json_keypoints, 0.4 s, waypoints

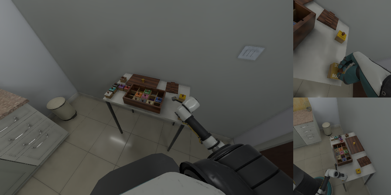R 358 -441 62, -7 9 -99, 58 -81 -12, 10, tips 15 34 124, 23 60 125, 6 58 126, -10 41 63, -21 39 57. Base. Camera 65 -33 699, 64 -23 -74, -35 -94 0
{"arm": {"points": [367.4, -452.2, 180.7, 349.7, -429.0, 63.3, 367.2, -453.5, 59.8], "thumb": [15.3, 33.9, 124.3], "index": [23.4, 60.1, 125.0], "middle": [6.1, 58.3, 125.6], "ring": [-9.8, 40.5, 62.8], "little": [-20.9, 39.2, 56.7]}, "base": [0.0, 0.0, 0.000]}

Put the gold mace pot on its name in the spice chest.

{"arm": {"points": [367.7, -451.5, 193.0, 353.0, -432.5, 75.0, 364.6, -448.7, 72.6], "thumb": [15.3, 40.7, 122.5], "index": [23.2, 57.4, 124.2], "middle": [6.0, 54.2, 124.1], "ring": [-9.8, 40.5, 58.0], "little": [-20.0, 40.3, 54.2]}, "base": [-0.1, 0.1, 0.000]}
